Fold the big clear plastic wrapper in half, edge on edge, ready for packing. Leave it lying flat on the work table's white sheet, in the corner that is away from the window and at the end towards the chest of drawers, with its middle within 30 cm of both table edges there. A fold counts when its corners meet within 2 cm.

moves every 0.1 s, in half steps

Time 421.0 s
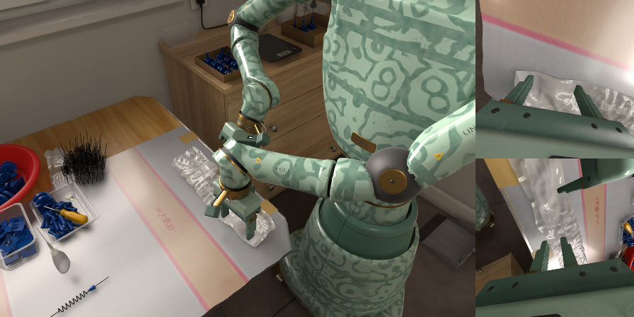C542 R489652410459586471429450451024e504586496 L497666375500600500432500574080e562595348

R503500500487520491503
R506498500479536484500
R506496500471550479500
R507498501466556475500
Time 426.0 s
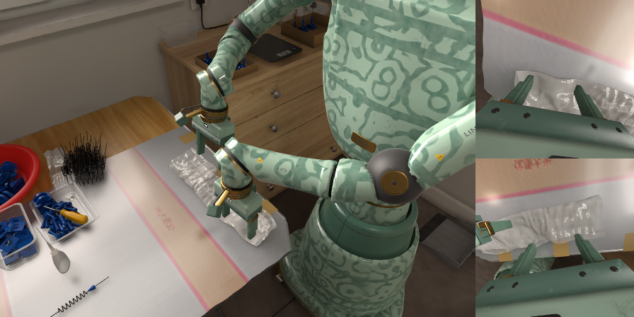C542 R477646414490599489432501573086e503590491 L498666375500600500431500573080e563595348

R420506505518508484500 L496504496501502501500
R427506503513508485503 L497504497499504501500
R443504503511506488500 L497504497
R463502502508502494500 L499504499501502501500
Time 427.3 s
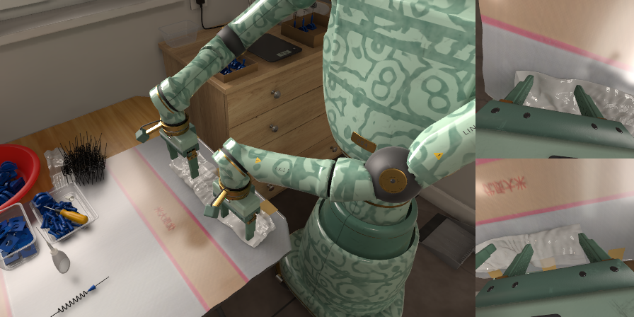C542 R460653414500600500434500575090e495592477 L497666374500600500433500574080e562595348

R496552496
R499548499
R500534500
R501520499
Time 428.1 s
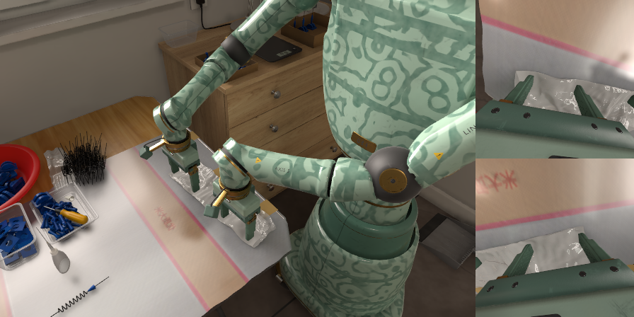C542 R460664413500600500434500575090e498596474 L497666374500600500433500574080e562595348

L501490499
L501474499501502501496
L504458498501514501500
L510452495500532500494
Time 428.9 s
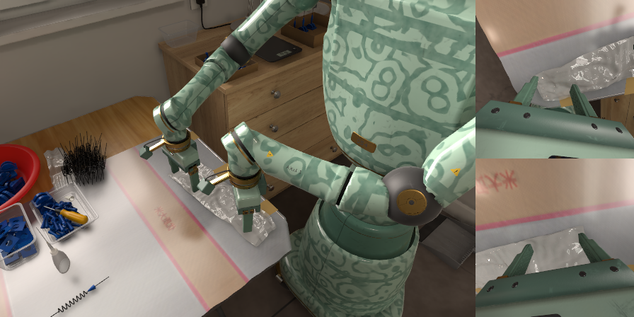C542 R460664413500600500434500575090e498596474 L503654372499600501491499600055e566597338

L525492488499588499500
L526492489499588499493
L525492490499584499500
L522494490499576499500
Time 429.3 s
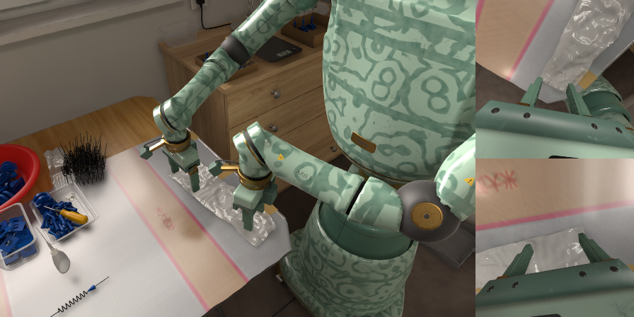C542 R460664413500600500434500575090e498597474 L508652369500600500554500584048e569597331

L515494492499558499500
L511496494501538499500
L506498497501518499500
L503500500500506500497
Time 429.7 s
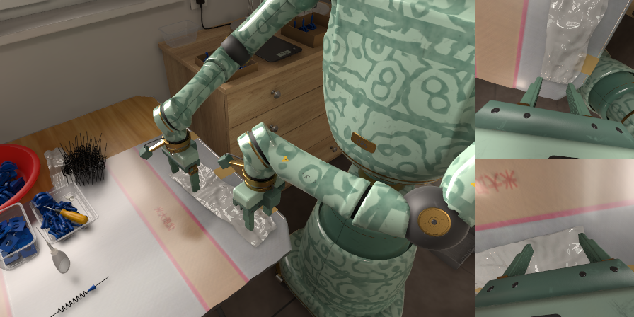C542 R460664413500600500434500575089e498597474 L510652368500600501573499568048e570596327

hold
L500500500
hold
hold
hold
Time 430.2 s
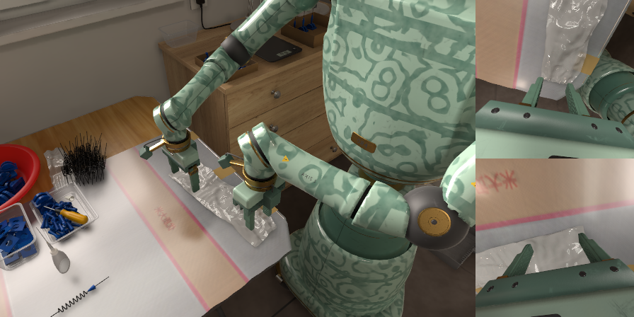C542 R460664413500600500434500575090e498597474 L510652368500600501573499568045e570596327

R500486500
R500470500
R496448507
R491436519500500500503
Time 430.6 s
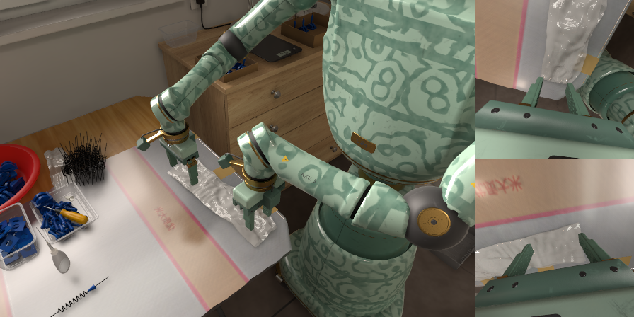C542 R459656414500600500434500575090e496594476 L510652368500600501573499568045e570596327

R479440538
R469450555500500500505e491464543
R462460571e496462545
R458468578501500499503e498458547
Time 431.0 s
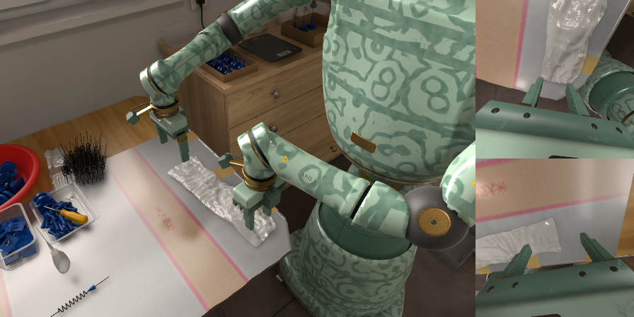C542 R452646428499600500434500575099e494586485 L510652368500600501573499568045e570596327

R456472579e498458541
R459474571500500500500e499464537
R470480554
R482488535
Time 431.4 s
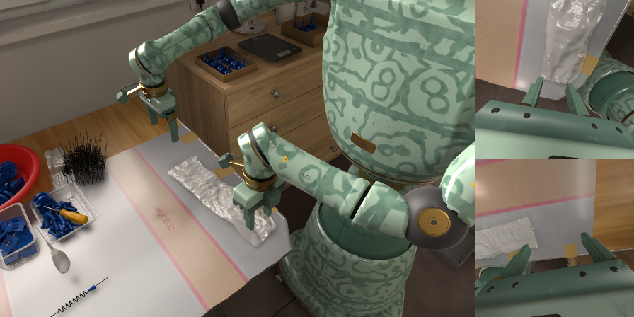C542 R444641441500600500433500575099e494578493 L510652368500600501573499568045e570597327

R491494516
R497498506
hold
hold
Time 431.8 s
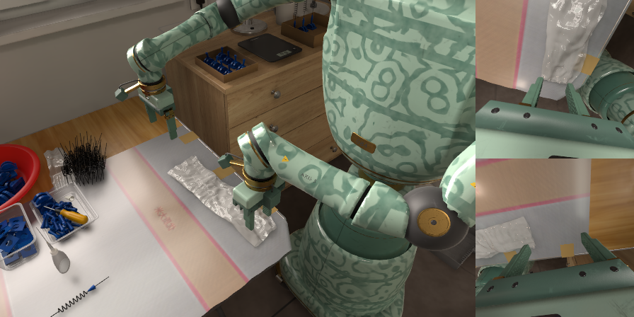C542 R443641443500600500434500575099e494577494 L510652368500600501573499568045e569596327

L507492493500500500509
R501498499 L513482482500500500528
L524470468
L533460457500500500519
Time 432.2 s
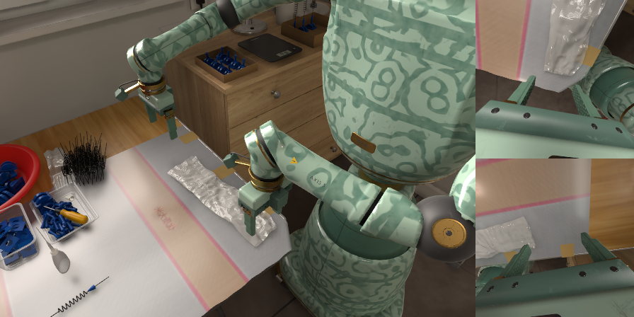C542 R443641443500600500434500575099e494577494 L514647363500600501573500568087e572596322

L536456454
L535456456499500499508
L525466466
L516478477
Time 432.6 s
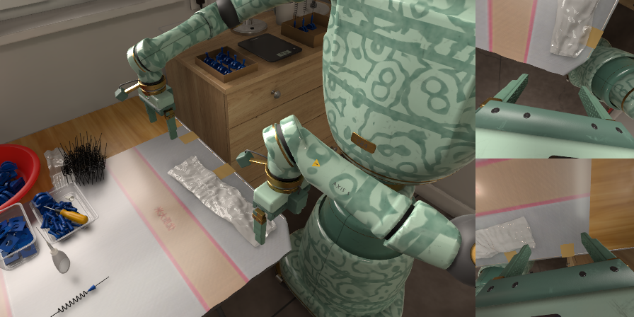C542 R443641442500600500434500575099e494577494 L520639355500600500573500568100e576593311

L508490488
hold
L503500500
hold
hold
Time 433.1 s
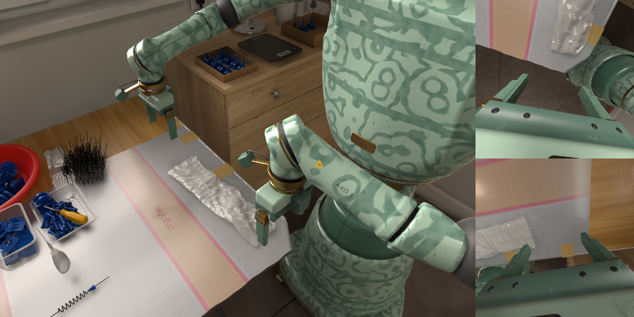C542 R443641442500600500434500575099e494577494 L521638354500600500573500568100e577592310

hold
hold
hold
hold
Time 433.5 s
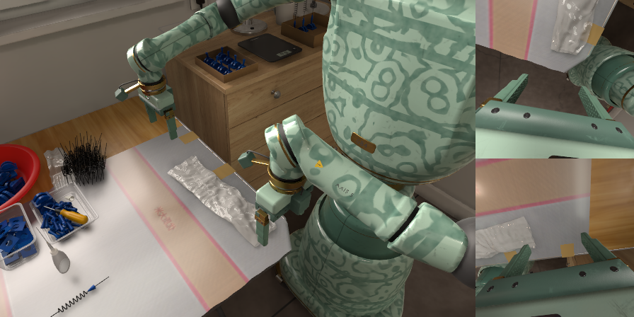C542 R443641442500600500434500575099e494577494 L521638354500600500573500568100e577592310

hold
hold
hold
hold
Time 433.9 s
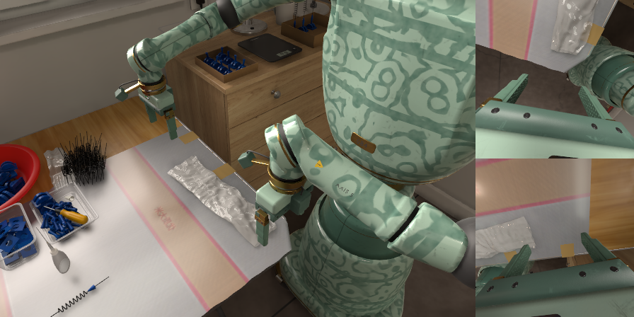C542 R443641442500600500434500575099e494577494 L521638354500600500573500568100e577592310

done
